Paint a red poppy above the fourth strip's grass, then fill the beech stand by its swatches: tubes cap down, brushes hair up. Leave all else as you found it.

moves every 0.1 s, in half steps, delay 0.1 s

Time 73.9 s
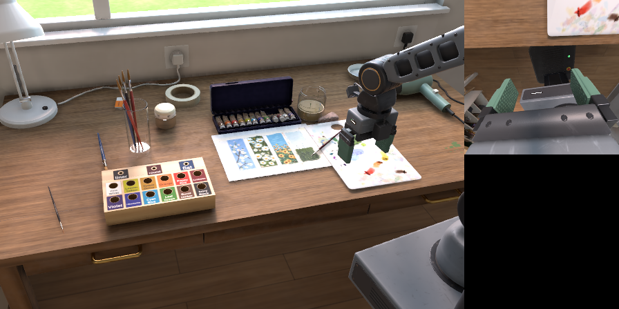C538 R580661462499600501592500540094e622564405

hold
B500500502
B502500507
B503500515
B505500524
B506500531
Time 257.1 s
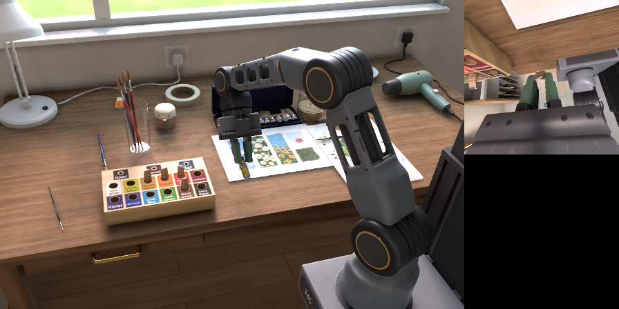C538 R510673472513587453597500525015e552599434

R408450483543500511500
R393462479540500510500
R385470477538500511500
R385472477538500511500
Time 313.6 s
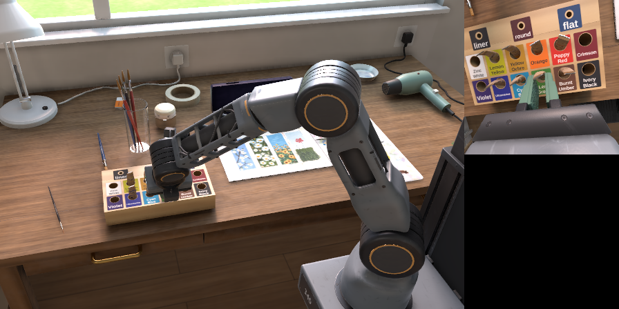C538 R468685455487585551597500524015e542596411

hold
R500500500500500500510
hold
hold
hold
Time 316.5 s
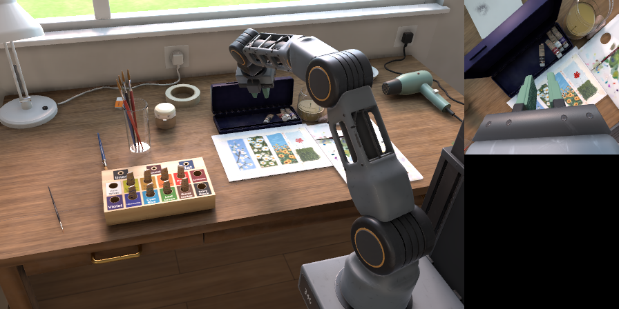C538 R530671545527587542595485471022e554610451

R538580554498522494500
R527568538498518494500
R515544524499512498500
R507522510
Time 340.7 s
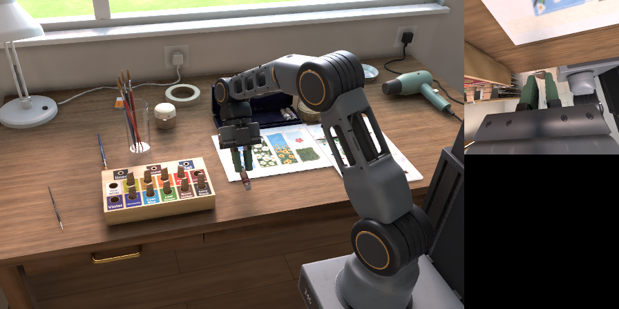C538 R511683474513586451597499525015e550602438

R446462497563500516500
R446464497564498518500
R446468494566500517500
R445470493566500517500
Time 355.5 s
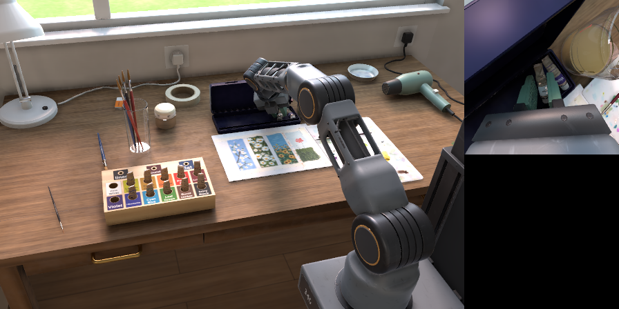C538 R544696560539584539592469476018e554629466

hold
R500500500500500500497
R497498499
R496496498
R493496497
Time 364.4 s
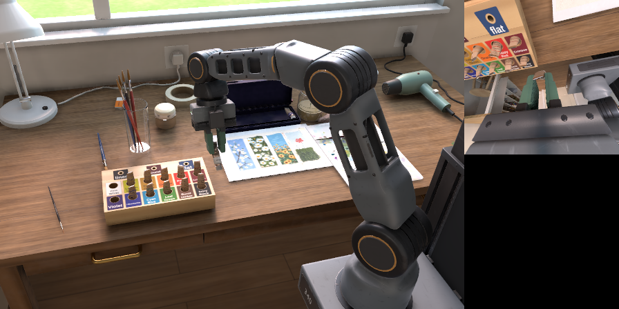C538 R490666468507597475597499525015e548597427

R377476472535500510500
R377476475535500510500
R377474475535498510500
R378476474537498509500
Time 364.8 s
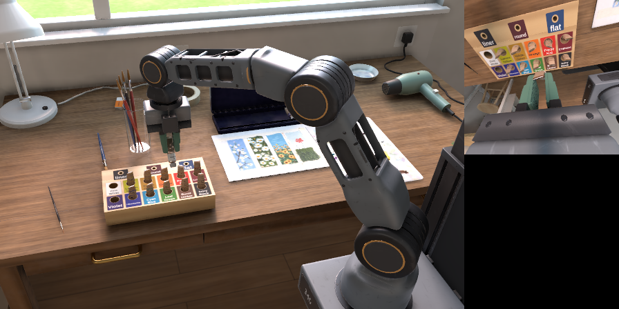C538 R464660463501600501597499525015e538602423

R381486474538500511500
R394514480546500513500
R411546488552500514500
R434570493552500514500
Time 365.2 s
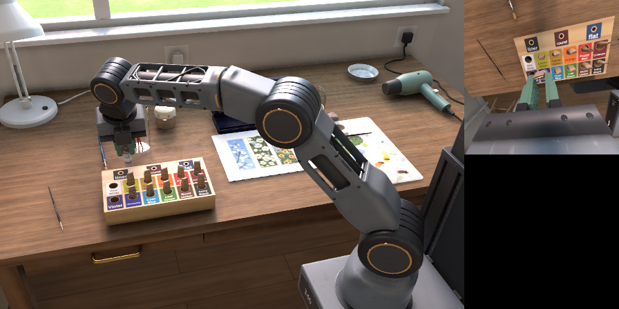C538 R442662458492594532597499525015e526610417

R455582496544500512500
R478570500526498507500
R494546502511498502500
R502524503
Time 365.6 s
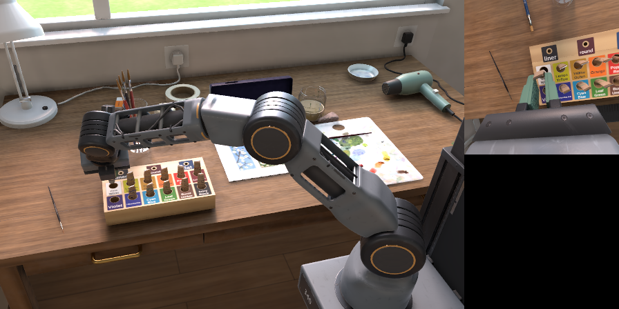C538 R435675458487585551597500525015e522613413

hold
hold
hold
hold
R499504503
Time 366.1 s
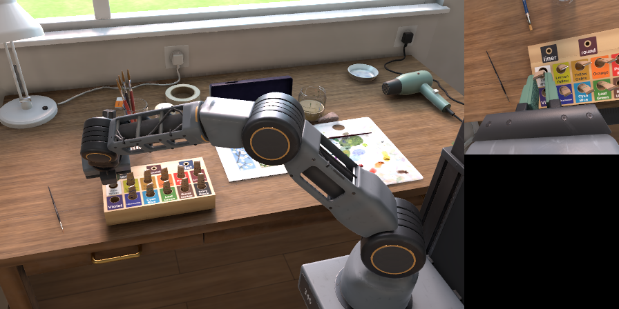C538 R436676458487585551597500525015e522613413

R497508507
R496510512
R497510514
R501510509
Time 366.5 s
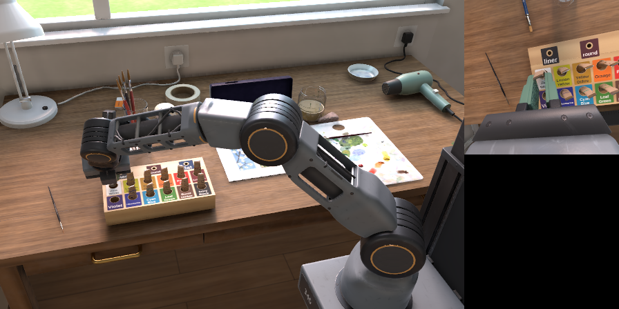C538 R435678460487585551597500525015e521614414

R501510502
R501518497
R501528497
R501524497
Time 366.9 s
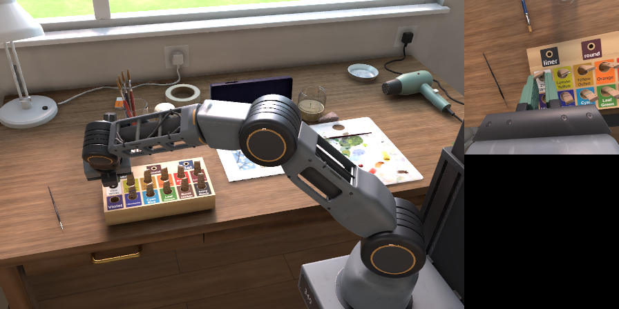C538 R435681460487585551597500525014e520615415

R501516497
R499516498
R500518500
R501512502
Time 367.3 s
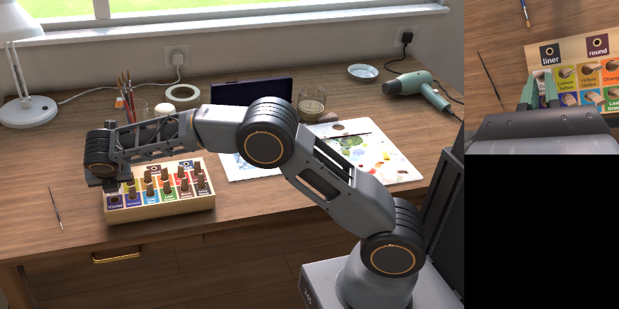C538 R435685460487585551597500525014e520616415

R501506502
hold
hold
R498500501500500500511
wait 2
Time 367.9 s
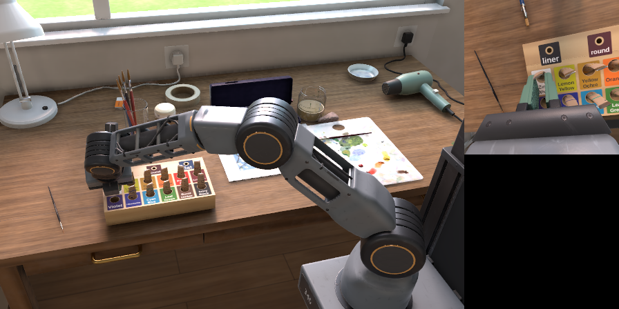C538 R435685460487585551597500525014e520616415

hold
hold
hold
R500496500
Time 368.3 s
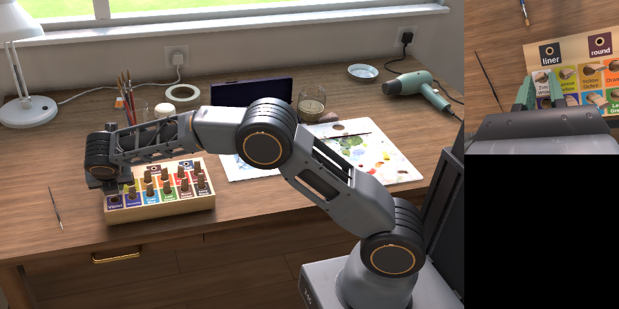C538 R435686460487585551597500525025e519617415

R500482500
R503460501
R514436510498500497500
R527418523497500492497
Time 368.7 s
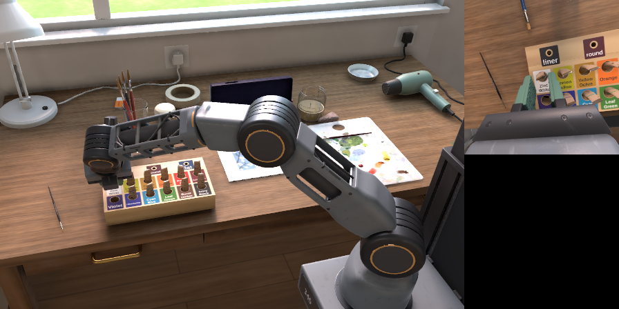C538 R436678460488585551597499525025e522614415

R545414540494500487500
R561422551492500484500
R575442564492502484500
R582464571493502485500
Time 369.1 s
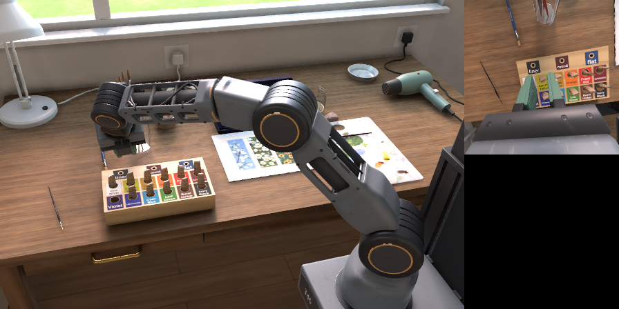C538 R448662471496588547596491525022e529607419

R589488578495500489500
R593502581496500491500
R594508582497502492500
R592510583497502492500
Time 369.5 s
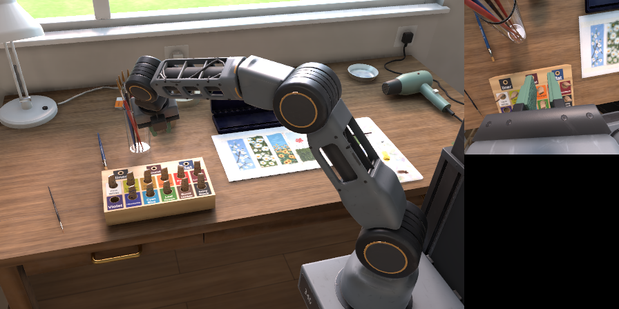C538 R467661488503590544596485525022e538602424

R594510582497500492500
R594508582497500492500
R594508582497502492500
R593508581496502493500
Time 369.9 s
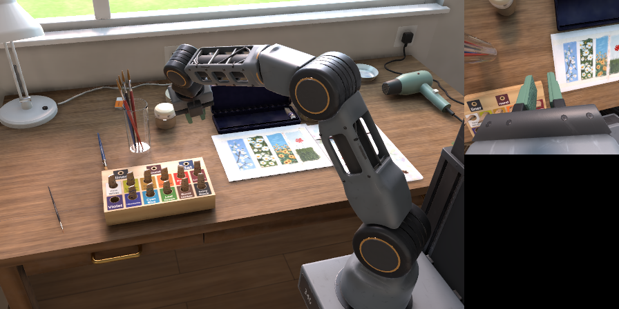C538 R487663505508590542595480525022e546600430

R594510582496502493500
R594508582497500492500
R592508583497500492500
R594508582497502492500
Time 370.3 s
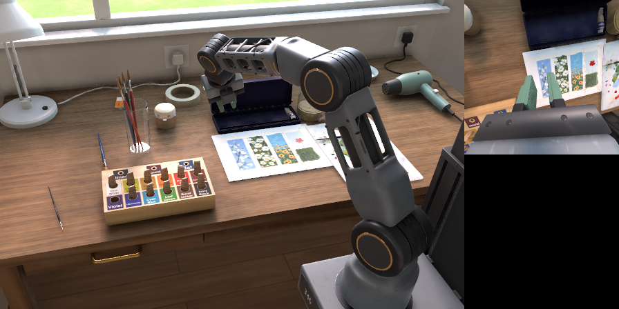C538 R507665523512591539594476526022e551601437

R592510583497502492500
R594510582497502492500
R591510582497500492500
R590516580497500492500
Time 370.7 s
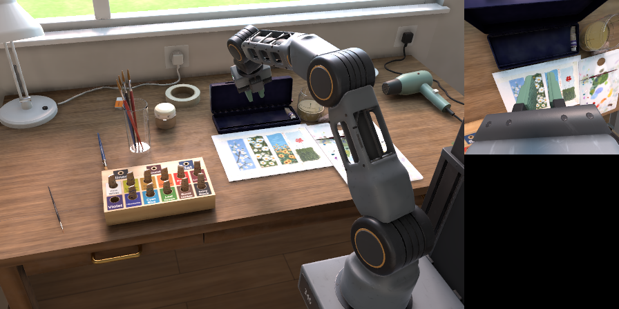C538 R527667540518591537592472525022e556606447

R585532576498502489500
R580550568496504486500
R569566558495504484500
R558576549495502484500
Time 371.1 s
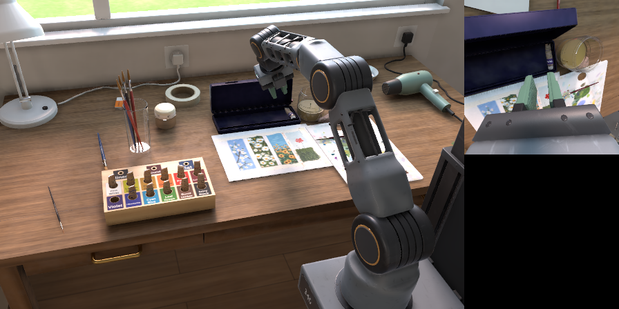C538 R544677555527591533590465525022e559617459

R541564533497502488500
R524542523499502491500
R509518511
hold
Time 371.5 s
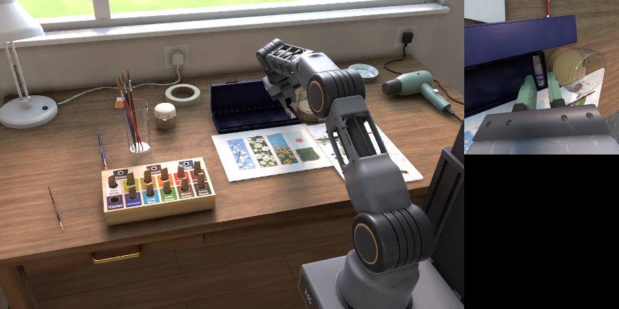C538 R550686560533589531588459525022e559626465

R499498498500500500500
R499498498
hold
R500502500
R502512503
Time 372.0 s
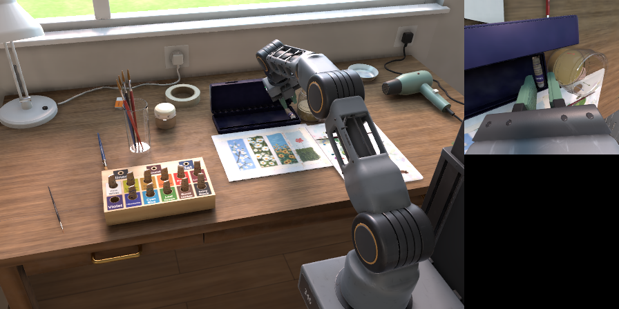C538 R550686560533589531588459525022e559626465

R504522507500502500500
R506534513
R506538513500502500500
R505536508
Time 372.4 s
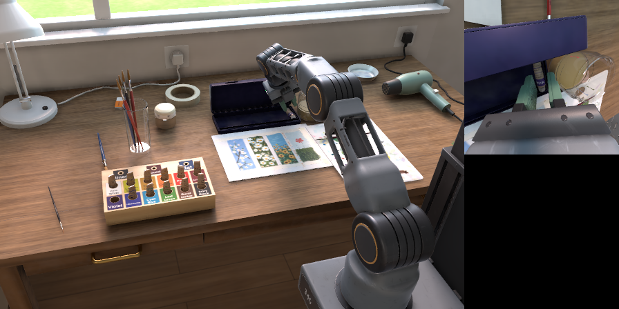C538 R551692562533589530588459524022e559630468

R502526503
R500516500
R500508500500500500492
hold
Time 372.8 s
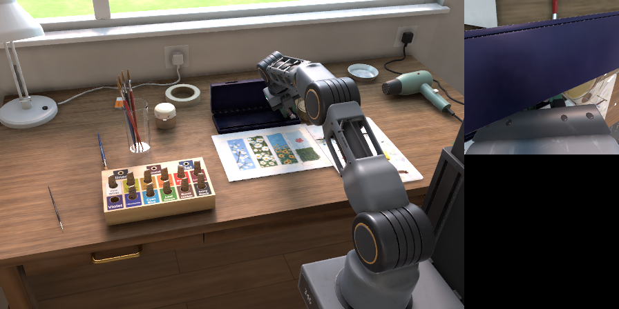C538 R551696563533589531588459523023e559632469

hold
hold
hold
hold
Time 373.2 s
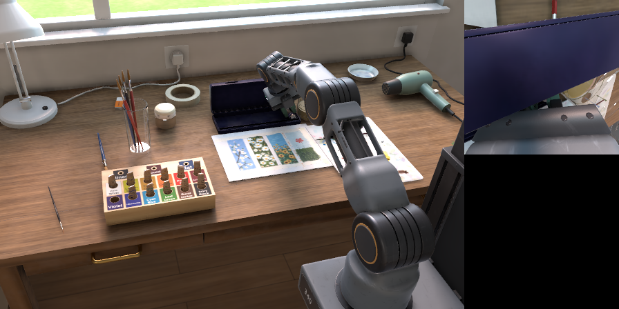C538 R551696562534589530588459523016e559632469

R499504498
R491502497
R482500495
R477500494
R477500494
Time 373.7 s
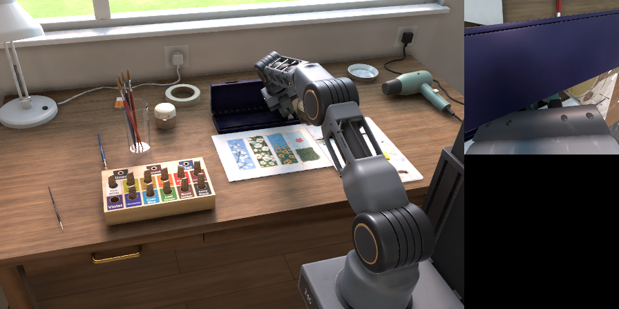C538 R549696562534589530588459523016e557632468

R475500495
R475502495500500500511
R485502495
hold
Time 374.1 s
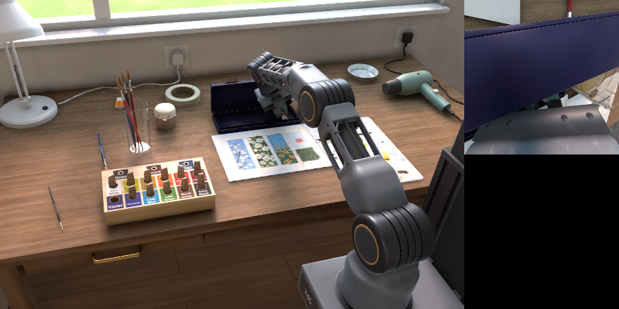C538 R544696560534589530588459523016e555633468

hold
hold
hold
R500500500499500503500
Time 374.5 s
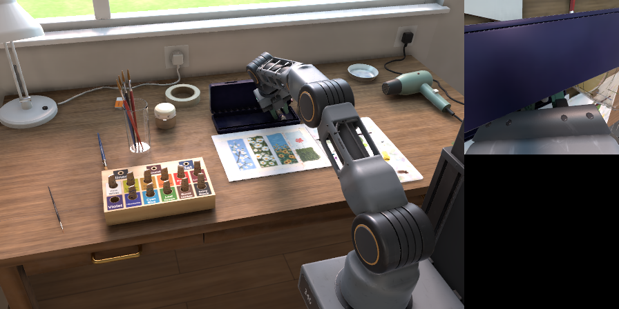C538 R544696560534589530588459523027e555633468

R499502503494500520500
R499504506490500540500
R502504506489500545500
R500504504489500545500
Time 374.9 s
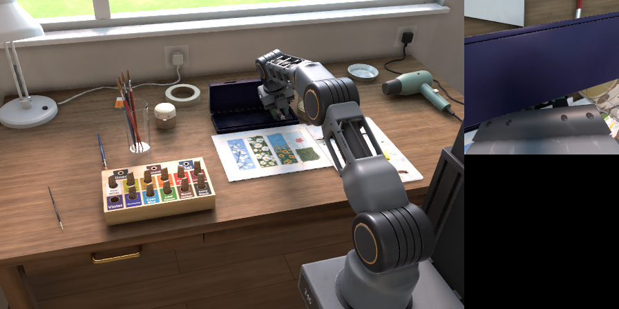C538 R544697561513596525595481525027e560632469

R500506500491500534500
R500506500494500523484
R500504500
hold
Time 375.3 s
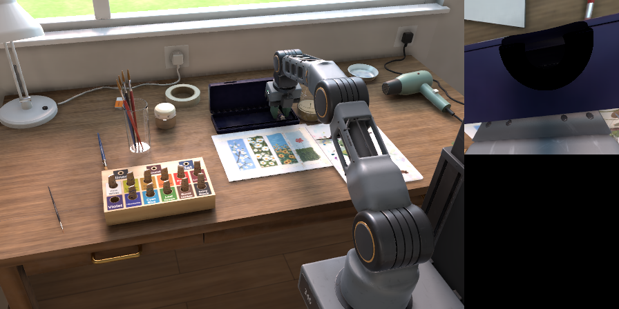C538 R544698561495598520597499526023e564632470

hold
hold
hold
R500500500500500500493
R500500500500500500504
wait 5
R500488500500500500490
R500476496
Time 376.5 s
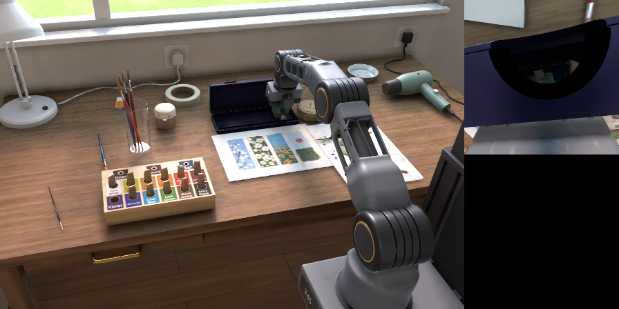C538 R544698561495598520597499526017e564632470

R495464482
R487460461
R476464430
R468474402
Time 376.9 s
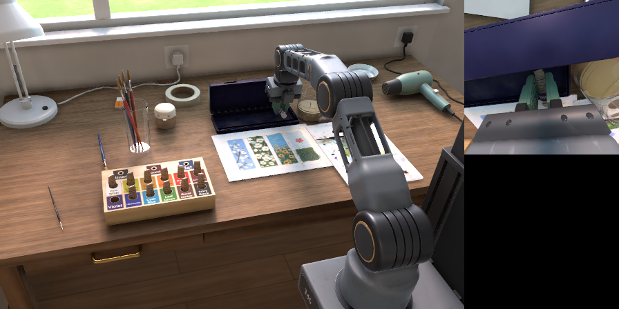C538 R542691556495598521597499526017e564620463

R466484384
R464490382
R464498382
R463502384
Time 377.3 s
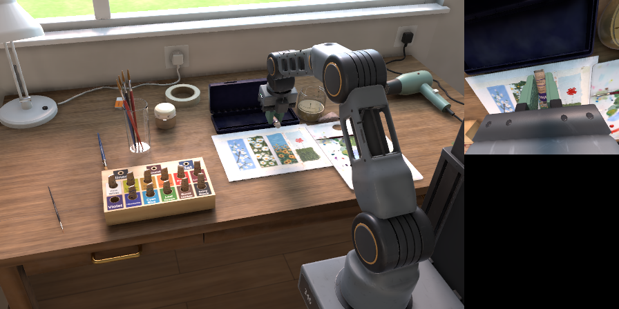C538 R535688532495598521597499526017e563603447

R464506385
R463506384
R463508384498502501500
R464512385
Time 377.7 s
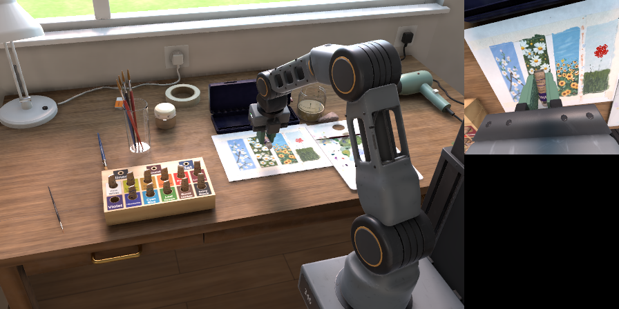C538 R527689508495598521597499526017e563594432

R464518385
R464524390
R469528401
R476530418499500498500
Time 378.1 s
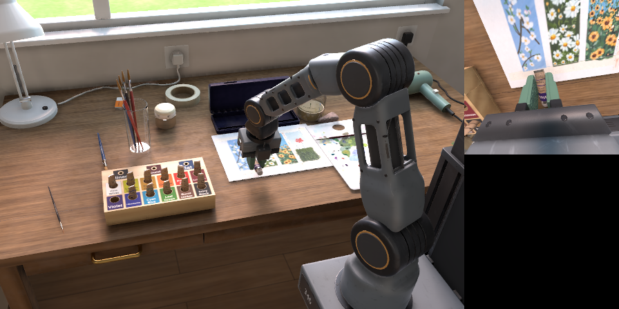C538 R519693484495598521597500525017e563591422

R487528447
R494526473500500500510
R499516491
hold
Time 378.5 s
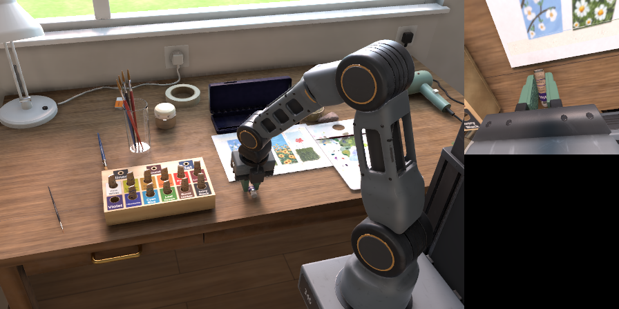C538 R517699474495598521597499525017e561591420

hold
hold
hold
R500500500497500499500
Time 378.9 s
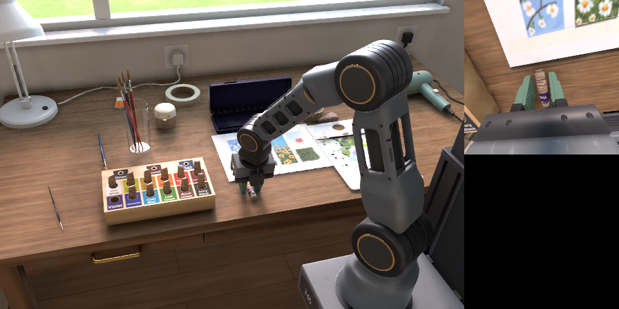C538 R517699474495598521597499525027e561591420

R501500497483500496500
R503500493466500491500
R503498493451500487500
R501494494440500484500
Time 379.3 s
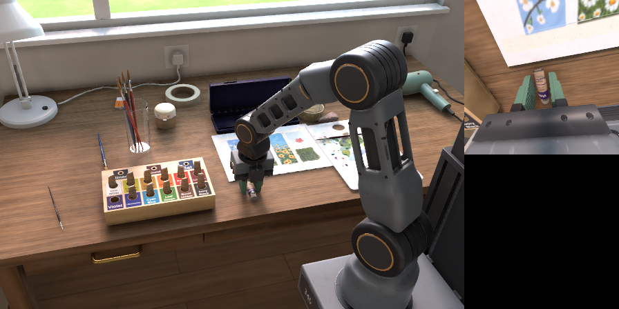C538 R518699473501600499597499525027e558593425

R499492498433500484500
R498492501431500482500
R498492501431500482500
R499492503433500481500
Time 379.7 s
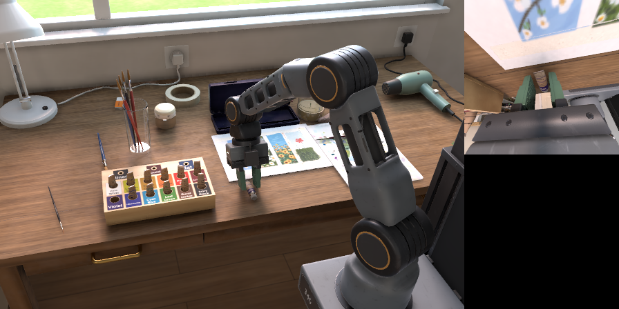C538 R517697473513587453597500525027e551604441

R500492504434500483500
R499494506440500484500
R499498503454500487500
R501500502470500491500
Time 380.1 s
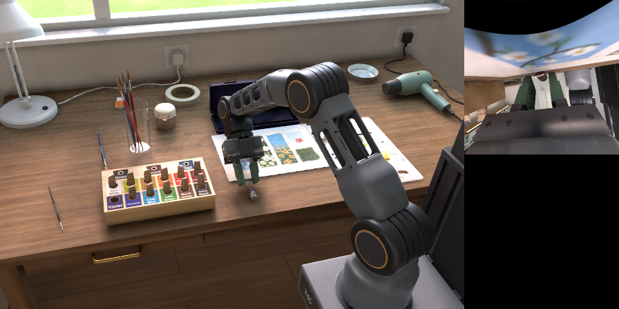C538 R517696474520558422597500526027e545619454

hold
R500500500496500498500
hold
hold
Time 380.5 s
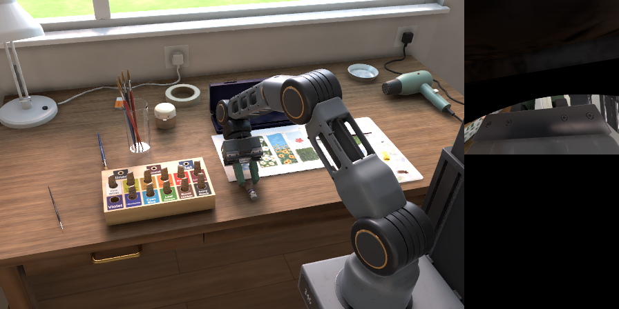C538 R517696474522553418597500526027e544622456

R500500500500500500473
hold
hold
hold
hold
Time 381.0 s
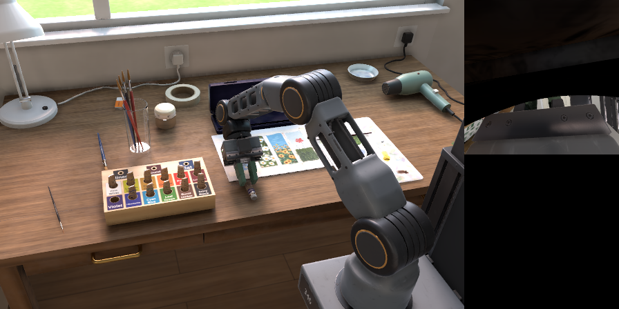C538 R517696474522553418597500526016e544622456

hold
R500498500
R500492500508500502500
R501480497517500504500
R497460495529500508500
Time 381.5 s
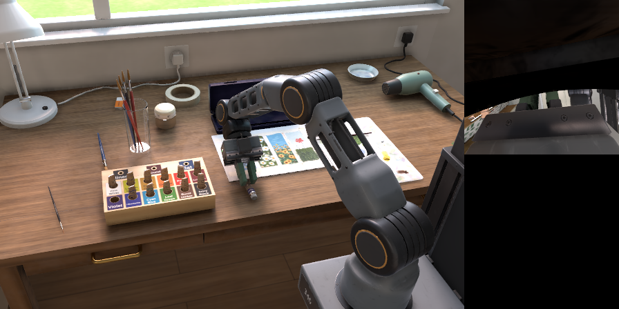C538 R517694474521556420597500525015e545618454

R491442494538500511500
R478422492546500513500
R465412490548500512500
R447416484548500512500
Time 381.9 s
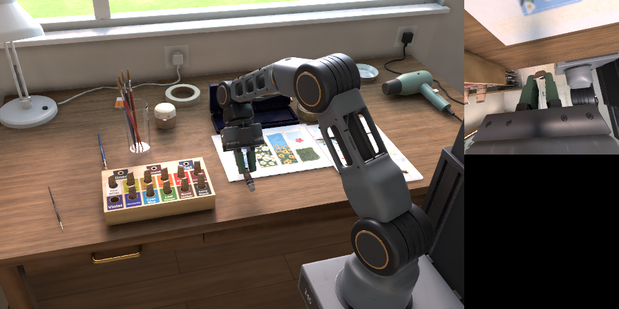C538 R514681473516578440597500525015e551602439

R431428478545500511500
R414448470540500510500
R402466463535500510500
R395474459533500510500
